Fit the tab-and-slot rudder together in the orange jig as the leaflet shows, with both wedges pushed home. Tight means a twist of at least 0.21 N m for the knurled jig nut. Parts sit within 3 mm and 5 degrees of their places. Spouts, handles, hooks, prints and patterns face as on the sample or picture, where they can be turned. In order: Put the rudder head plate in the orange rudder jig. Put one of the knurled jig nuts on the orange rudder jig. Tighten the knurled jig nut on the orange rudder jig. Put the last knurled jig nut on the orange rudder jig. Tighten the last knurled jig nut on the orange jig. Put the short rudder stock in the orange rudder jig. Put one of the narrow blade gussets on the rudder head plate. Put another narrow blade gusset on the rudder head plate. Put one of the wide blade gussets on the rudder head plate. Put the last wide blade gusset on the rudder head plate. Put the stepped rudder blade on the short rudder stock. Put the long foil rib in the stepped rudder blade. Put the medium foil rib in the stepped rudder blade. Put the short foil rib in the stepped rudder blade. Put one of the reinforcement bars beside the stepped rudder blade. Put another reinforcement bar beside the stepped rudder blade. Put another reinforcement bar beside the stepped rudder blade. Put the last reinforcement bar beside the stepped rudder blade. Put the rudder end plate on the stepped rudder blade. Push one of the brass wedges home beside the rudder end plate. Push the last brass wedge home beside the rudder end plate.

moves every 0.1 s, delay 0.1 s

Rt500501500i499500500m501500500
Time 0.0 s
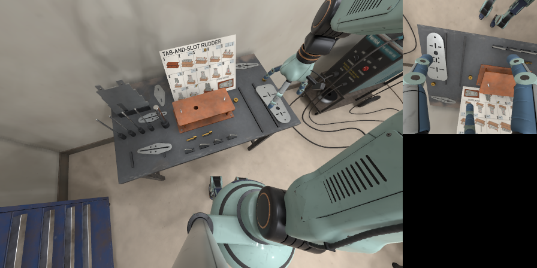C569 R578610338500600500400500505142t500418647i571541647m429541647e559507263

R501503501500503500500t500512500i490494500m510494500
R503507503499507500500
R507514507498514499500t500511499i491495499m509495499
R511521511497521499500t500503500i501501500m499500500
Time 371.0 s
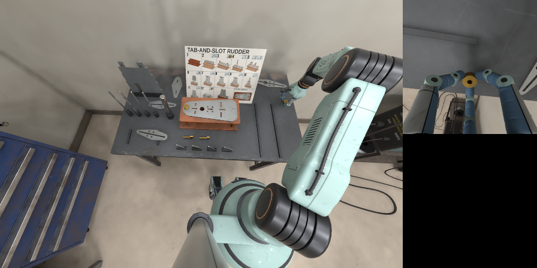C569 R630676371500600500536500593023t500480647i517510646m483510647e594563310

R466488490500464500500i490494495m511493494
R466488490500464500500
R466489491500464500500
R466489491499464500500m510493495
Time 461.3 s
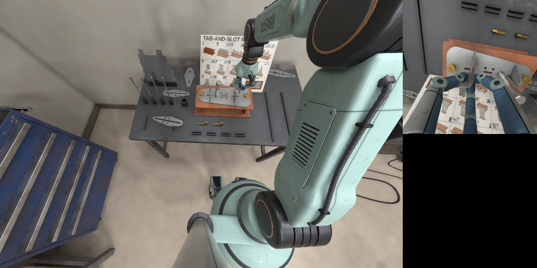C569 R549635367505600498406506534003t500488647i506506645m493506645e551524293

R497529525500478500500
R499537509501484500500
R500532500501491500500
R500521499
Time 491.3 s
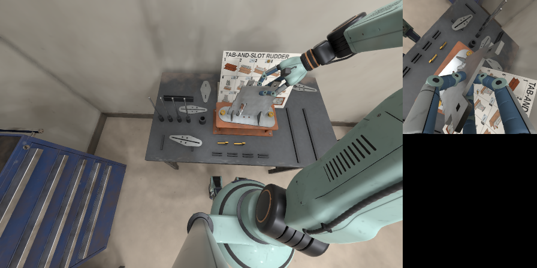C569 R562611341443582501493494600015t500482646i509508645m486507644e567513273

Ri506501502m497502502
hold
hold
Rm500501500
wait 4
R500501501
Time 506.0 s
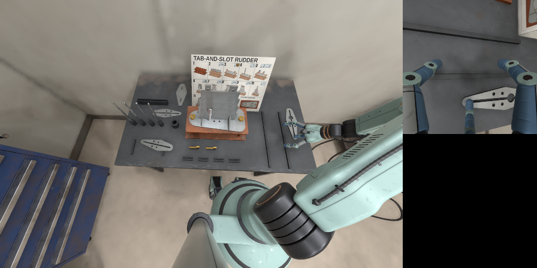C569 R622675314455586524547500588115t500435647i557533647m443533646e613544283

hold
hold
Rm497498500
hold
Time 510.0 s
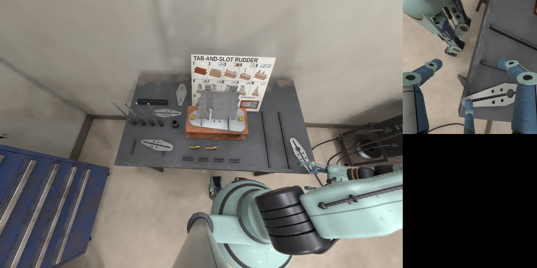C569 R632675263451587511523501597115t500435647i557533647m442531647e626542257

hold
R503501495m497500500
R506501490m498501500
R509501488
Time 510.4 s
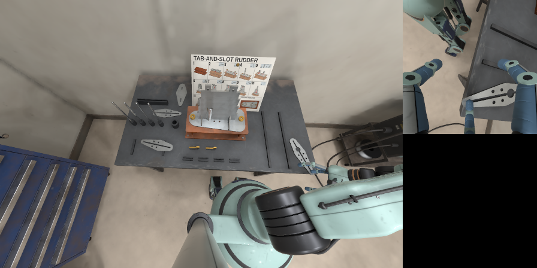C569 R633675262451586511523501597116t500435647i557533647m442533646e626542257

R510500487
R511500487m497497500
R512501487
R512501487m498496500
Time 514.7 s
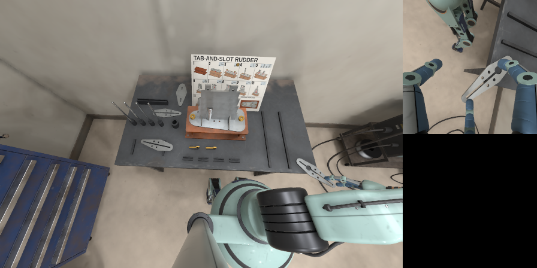C569 R655669246451586511524502597114t500435647i557533647m444532646e632546244

B467516500
B457521501
B450524501
R500500500 B445526501
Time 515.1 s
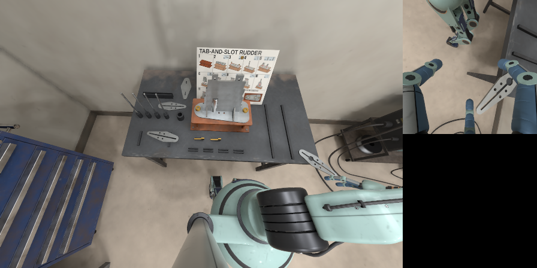C569 R655669246450586511523502597114t500435647i557533647m443532646e634546247

R500500500 B443527500
B443527500
B446526501
B450524501
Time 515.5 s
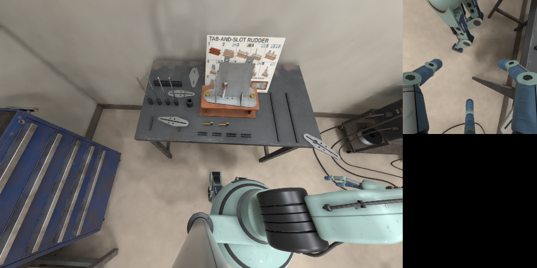C569 R655669247451586511524501597114t500435647i557533647m444532646e634546248

B456521501
B465517500
B475512500
B486507500
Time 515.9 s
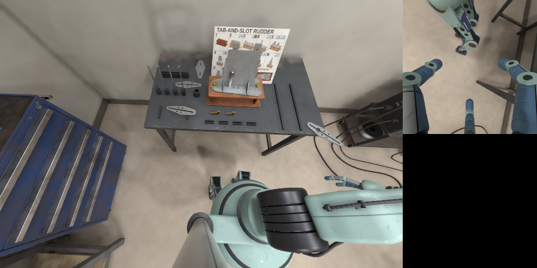C569 R655669247451586511524501597114t500435647i557533647m444532646e634546247

hold
hold
hold
hold
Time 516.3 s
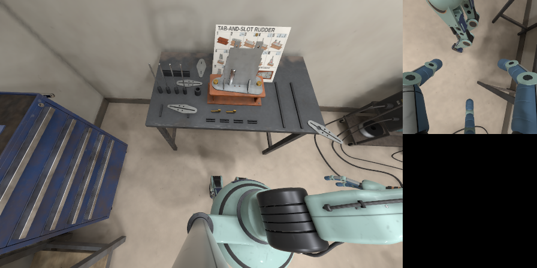C569 R655669246451586511524501597114t500435647i557533647m444532646e632546244

hold
hold
hold
R501501503498499498500t500504500i496498500m505498500
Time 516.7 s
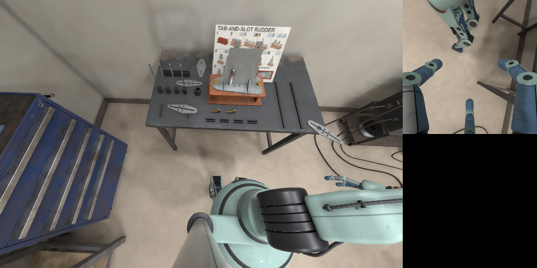C569 R655669246451586511524501597114t500435647i557533647m444532646e632546245

R501501506496498494500t500511500i490494500m511494500
R502502510493496490500t500511500i490494500m511494500
R502503514490494486500t500509500i490494500m511494500
R503504517490493482500i490494500m511494500
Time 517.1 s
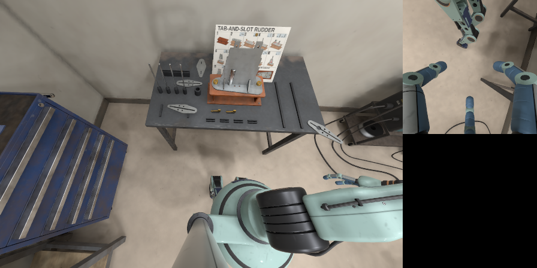C569 R656670249460592502520507598094t500445647i548528647m453527646e630543249

R503504519491493480500t500503500i490494500m511494500
R503504519494494480500t500505500i490494500m510494500
R504504519497495480500t500507500i490494500m510494500
R504505519499495481500t500511500i489494500m510494500
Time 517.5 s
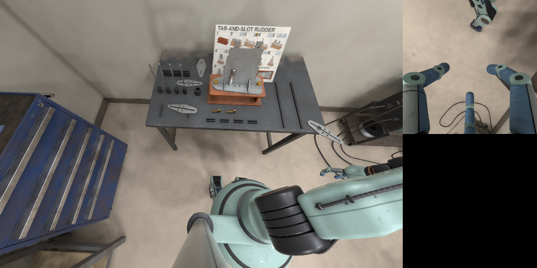C569 R658672257489599489513513598073t500450647i537521647m465520646e621536259

R504505518501495482500t500512500i489494500m510494500
R504505517504496483500t500512500i489494500m510494500
R505505518506497483500t500513500i489494500m510494500
R505505518508498484500t500513500i489494500m510494500
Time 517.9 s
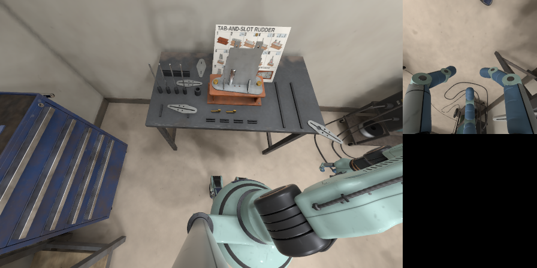C569 R661674265516598492509506599045t500464647i525514647m476514647e615533265

R505505517510499486500t500513500i495497500m504498500
R505506516512499487500t500512500i495497500m504498500
R504506517514500489500t500509497i488493495m511494495
R504505518516500490500t500505500i498499500m502499500
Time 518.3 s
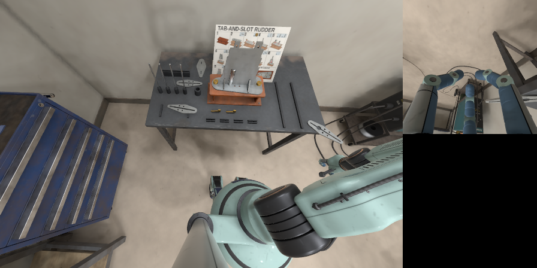C569 R664677274536593508507488599024t500480647i517510647m483510647e615534268

R505505517517501491500t500511495i487492493m512493493
R506506517519501493500t500500501i504502502m496502502
R506506517521501494500
R506506516522502495500
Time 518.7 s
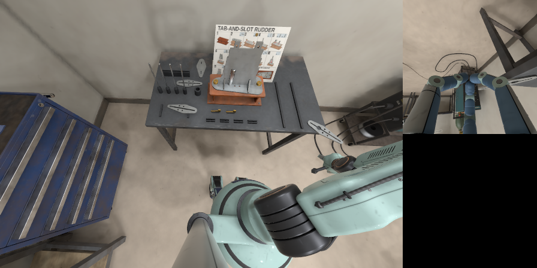C569 R666679282546583531506462592008t500486645i509505644m490506644e620540267

R506507517523502496500m497502502
R507507517524502497500
R507507516524501498500
R507507516526500499500
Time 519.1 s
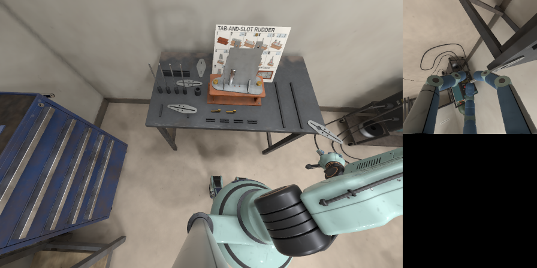C569 R669681290551566555506433574019t500483646i515508647m485509647e629551265

R507507517527500499500
R507508517528499499500
R507508516529497499500
R507508515528495499500
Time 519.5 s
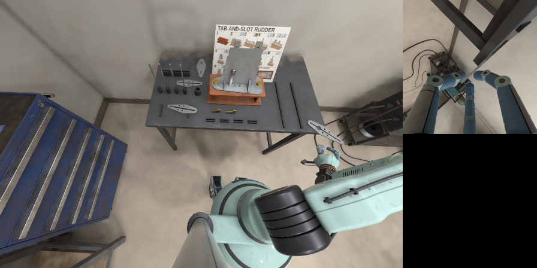C569 R671683299551538577506409541019t500483646i515508647m485509647e638569262

R507507515527494498500
R507506514523494497500
R506505514517494497500
R506503515510496498500
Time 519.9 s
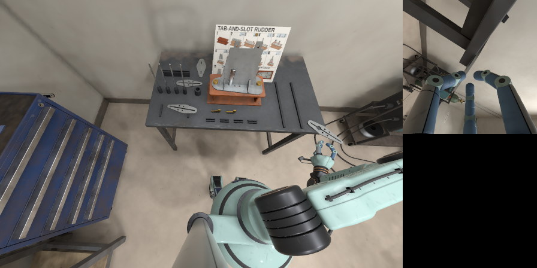C569 R673685306544506590502400506019t500483646i515508647m485509647e643592260

R507501514504499499500
R505500509
hold
hold
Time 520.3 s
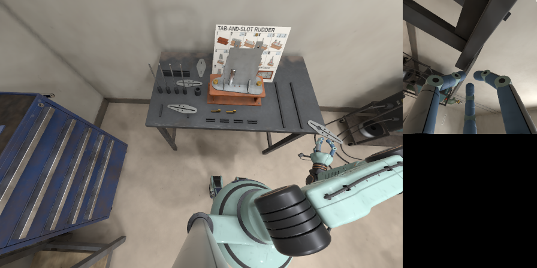C569 R675685310542500591500400500019t500483646i515508647m485509647e642598262

hold
R501502506503500498500
R502504513506500497500
R503504517506500497500
R504502518504500498500
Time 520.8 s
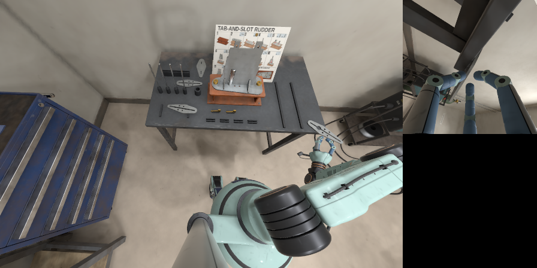C569 R676685313542495591498400496019t500483646i515508647m485509647e642602264

R505500515
R505499513
R504499507500501500500
hold
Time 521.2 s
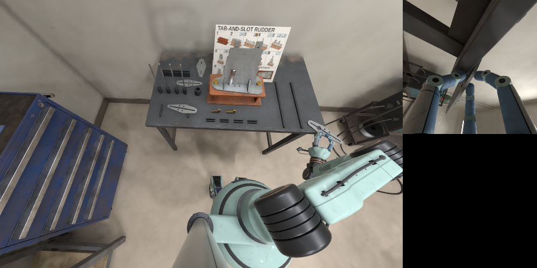C569 R678686320541491591496400492019t500483646i515509647m485509647e640605269

hold
Rt500504501i496497500m504497500
hold
Ri495497500m505497500
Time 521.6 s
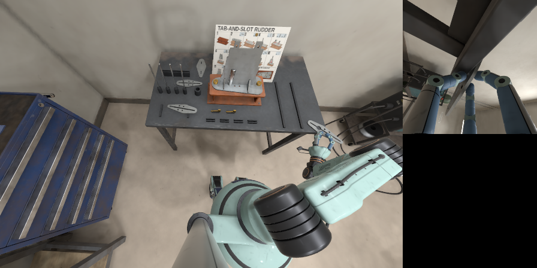C569 R678686320542491590496400492016t500485646i514508647m486508647e639605269

R500500502t500501500i498498499m502499499
Rt500507496i490493494m510494494
Rt500516490i478487484m521487484
Rt500524484i470482474m529482475
Ri476483479m524483480
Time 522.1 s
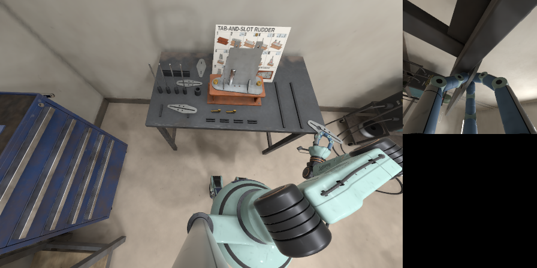C569 R678685320542491590496400492004t500489645i507507645m493507644e639605269

Rt500521487i481484483m520485484
Rt500516491i487487490m516488488
Ri488487490
hold
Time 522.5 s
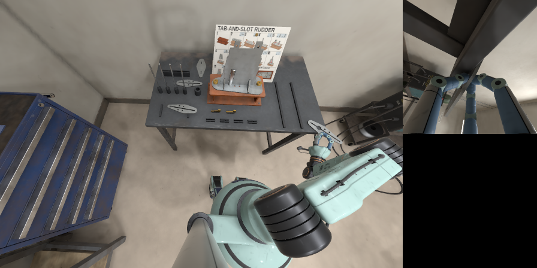C569 R678686321542491590496400492002t500490645i505506644m494506643e639605270

hold
R500495500
R500489500501500499500
R501484501502499499500t500517490i482487486m517487487
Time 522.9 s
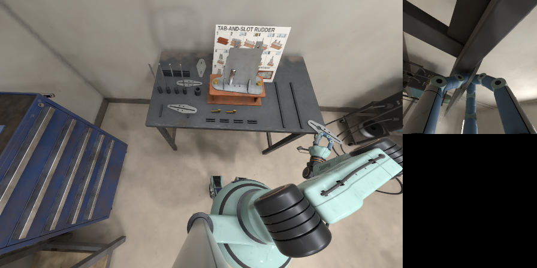C569 R678685320542492590496400492002t500489645i506506644m495506643e639604269

R501481501503499499500t500520488i479486483m520486484
R500484500t500522486i477484480m522484481
R500489500t500523485i476484479m524484479
R500494500501500499500
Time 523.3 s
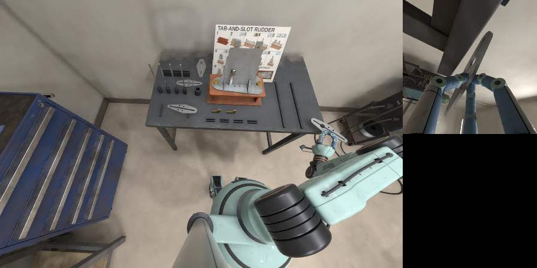C569 R678678321541489590495401490001t500489645i505505644m494505644e639599270

hold
hold
hold
R495494502501499500500
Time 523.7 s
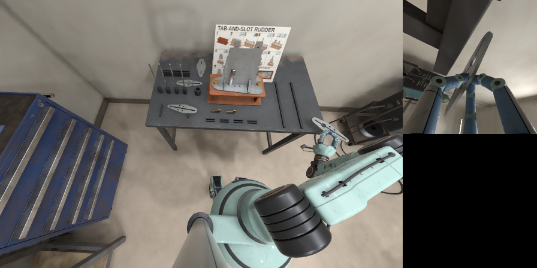C569 R678677321541488590495401489001t500489645i504505643m494505644e639598270

R489487504501498500500
R481477506500497500500
R475470507500496499500
R471465508501495499500i477484479
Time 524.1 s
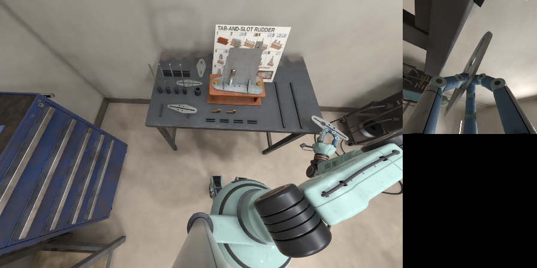C569 R674672322539488591496401489001t500489645i504505643m494505644e639593271

R470464509501494500500
R470464509500494500500
R470464509500494499500
R470464509501494499500
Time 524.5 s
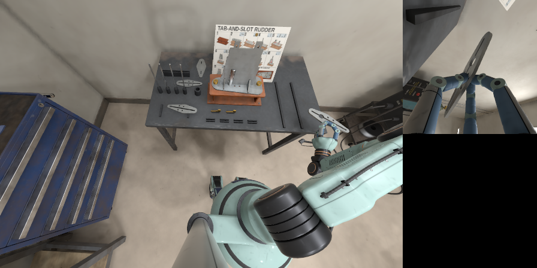C569 R661657326532488594496401489001t500489645i504505643m494505644e635577275

R470464509501494499500
R469464509501494499500
R469463509501494500500
R470464509501495500500
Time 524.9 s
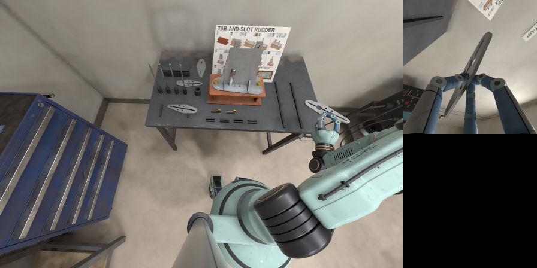C569 R647641330524488596496401489001t500489645i504505643m494505644e628562278

R470464509501495500500
R470464509501494499500
R470464509501494499500
R470465509500494500500
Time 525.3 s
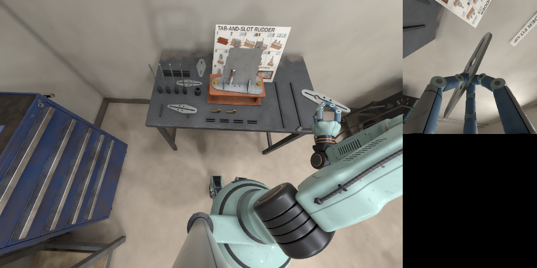C569 R634625333517488598497401488001t500489645i504505643m494505644e617546280

R468465510500494500500
R467468512501494500500
R466471516501494500500
R466475519500494499500
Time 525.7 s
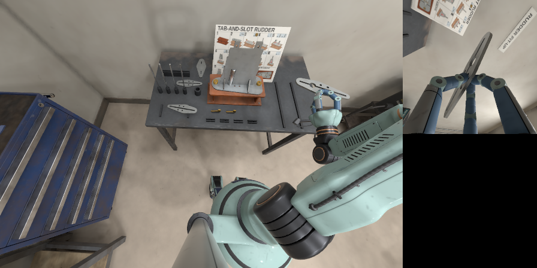C569 R620611338509488599499401488001t500489645i504505643m494505644e604532279

R465479522500494499500
R463484525501495500500
R463488527501495500500
R463490528500494500500
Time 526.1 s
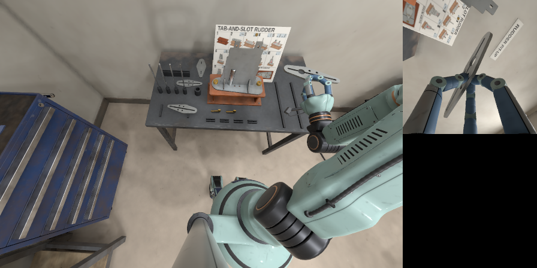C569 R604602348500488599499401488001t500489645i504505643m494505644e589523280

R464491528500494500500
R464492528500495500500
R464492529500495500500
R463491529500494500500
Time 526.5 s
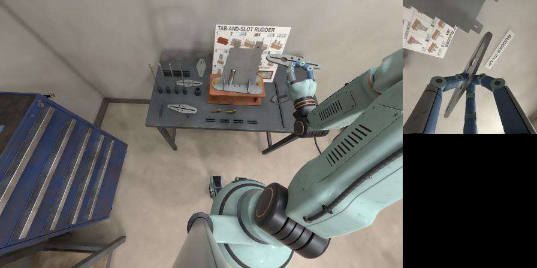C569 R588598360493488599500401488001t500489645i504505643m494505644e578521283

R463491529500494500500
R464491529500495500500
R464492528500495500500
R464492528500495500500
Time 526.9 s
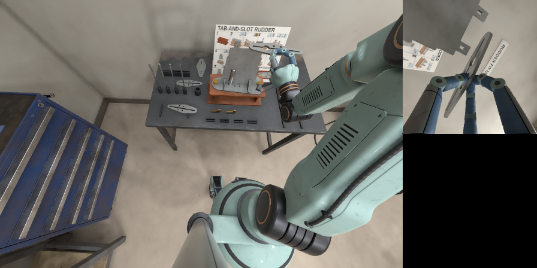C569 R571595373485489598501401489001t500489645i504505643m494505644e569519284

R466492526500495500500
R471494523500495500500
R477497518500496500500
R487503511
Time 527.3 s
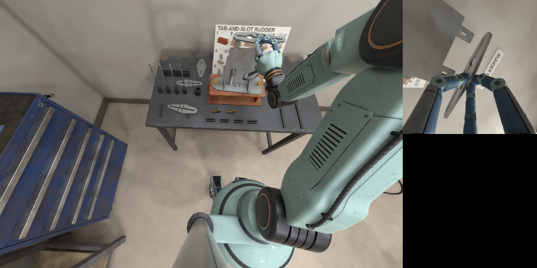C569 R556592384477489597502401489001t500489645i504505643m494505644e562520286

R495507504
hold
hold
R500500499
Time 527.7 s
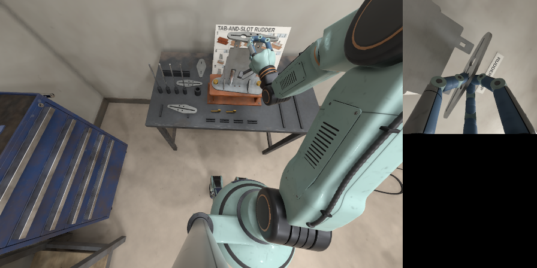C569 R553594387476489596502401489001t500489645i504505643m494505644e561522289

hold
hold
hold
R500501500501499500500
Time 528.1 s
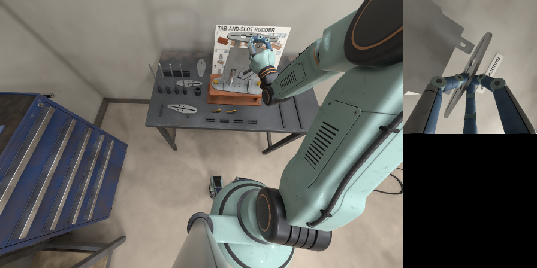C569 R553594387476489596502401489001t500489645i504505643m494505644e561522289

R499503500501498499500
R499505500500497499500
R499504500
R499502500
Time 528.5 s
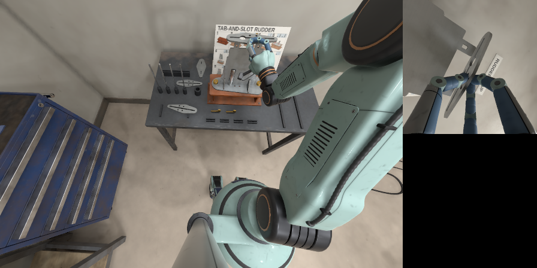C569 R552595387473489596501401489001t500489645i504505643m494505644e562523290

hold
hold
hold
R500501500
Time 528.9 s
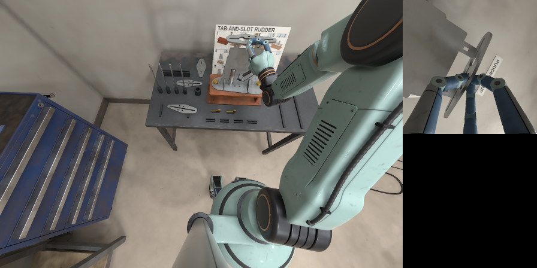C569 R552596387473489596501401489001t500489645i504505643m494505644e562523291

R500503500
R500503500
R500502499
R500502499
